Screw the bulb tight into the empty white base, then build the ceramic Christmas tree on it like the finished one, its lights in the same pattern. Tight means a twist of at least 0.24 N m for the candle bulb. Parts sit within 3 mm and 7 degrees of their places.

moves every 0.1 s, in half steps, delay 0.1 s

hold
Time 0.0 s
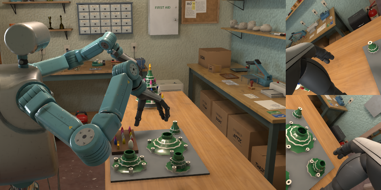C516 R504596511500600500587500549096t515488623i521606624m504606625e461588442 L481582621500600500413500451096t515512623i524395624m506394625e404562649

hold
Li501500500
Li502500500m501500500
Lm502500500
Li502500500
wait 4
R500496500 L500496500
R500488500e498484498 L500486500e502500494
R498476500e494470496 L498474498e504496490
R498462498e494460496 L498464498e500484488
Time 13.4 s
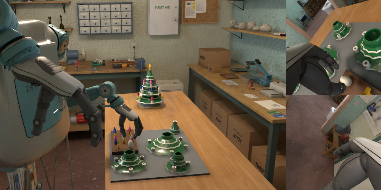C516 R464549373500600500596500472096t515488623i521606624m504606625e384541359 L482630557500600500403500523030t515475624i523431625m506430625e389594570

Lt500502500e496500498
Lt500501500
hold
L500504500
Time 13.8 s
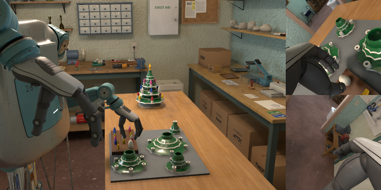C516 R464549373500600500596500472096t515488623i521606624m504606625e384541359 L482631557500600500402500518032t515477624i524429626m507430625e388594569

L500518500e497496512
L501534498e496490524
L500542500e498488532
L500540500t500498500i500503500m500503500e499490528
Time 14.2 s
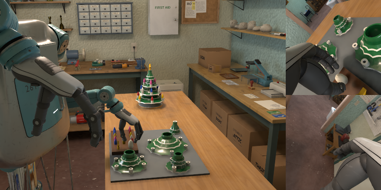C516 R464549373500600500596500472096t515488623i521606624m504606625e384541359 L482636556500600500402500518032t515477624i524429626m507430625e388593571

L500524500t500495500i500505500m500505500e501494518
Li500505500m500505500
Lt500496500i500506500m500505500
Lt500496500i500506500m500505500
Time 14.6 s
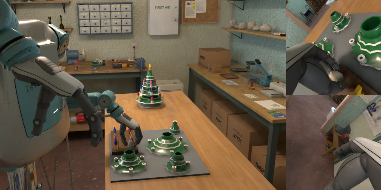C516 R464549373500600500596500472096t515488623i521606624m504606625e384541359 L482640557500600500402500518023t515473624i524434626m507434625e388592575

Li500506500m500505500
Lt500496500i500506500m500505500
Lt500501500i500506500m499500500
Lt500496499i500502499m499502499
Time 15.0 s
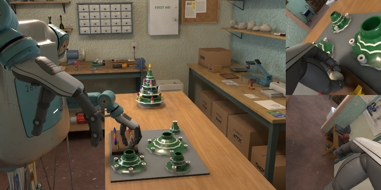C516 R464549373500600500596500472096t515488623i521606624m504606625e384541359 L482640557500600500402500518017t515471625i524440626m507438626e388592575

Lt501489497i499504498m499505497
L500498500t501487496m500506497
L500482500i499505498
L501466503501498498500m500506498
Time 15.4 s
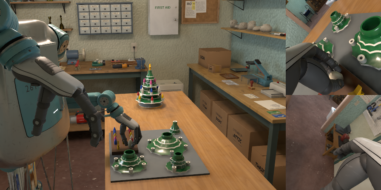C516 R464549373500600500596500472096t515488623i521606624m504606625e384541359 L482640556500600500402500518014t515469624i524441625m506439625e388592575

L499456513501486498500i499506498m500507498
L497454529500470500500e494500498
L496452557499456502500e495496507
L496450583500450500500e495496502
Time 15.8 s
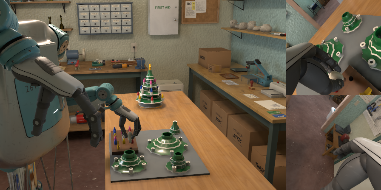C516 R464549373500600500596500472096t515488623i521606624m504606625e384541359 L482631561500600500400500503014t515469624i524441625m507439626e387591575

L493454599500448500500t501488497e498500495
L491460605502446501500t501487497m499507497e504504495
L492464603502446501500t501485496i498507498m499508497
L492468596502446501500t501484495i498508497m499509496
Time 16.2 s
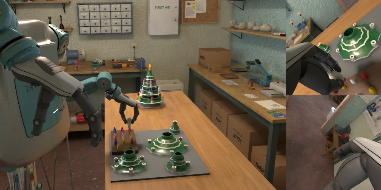C516 R464549373500600500596500472096t515488623i521606624m504606625e384541359 L480621582500600500406500465014t515469624i524441625m506439626e387591575

L495478576500452500500m500509496e522504505
L496486550500460500500e520504504
L498492525502476501500t501487496i499506498m500508497
L499498508t500489497i499505498m500506497
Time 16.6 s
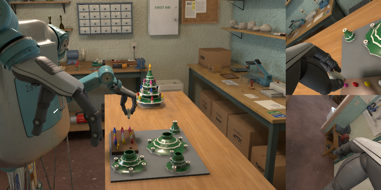C516 R464549373500600500596500472096t515488623i521606624m504606625e384541359 L479617596500600499423500437013t515469624i524441625m506439625e391592576

L500500500
hold
hold
B499503500
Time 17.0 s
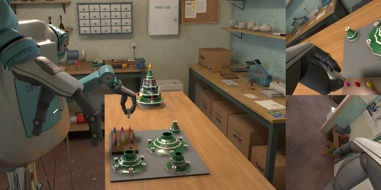C516 R464549373500600500596500472096t515488623i521606624m504606625e384541359 L479617597500600500424500435014t515469624i524441625m506439625e392593575

B496509500
B493516501
B491522501
B489527501
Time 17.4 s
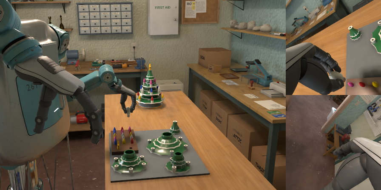C516 R464549378500600500596500472096t515488623i521606624m504606625e384541363 L478616602500600500424500435014t515469624i524441625m506439625e391593579

B486533500
B484538501
B482543501
B480548501
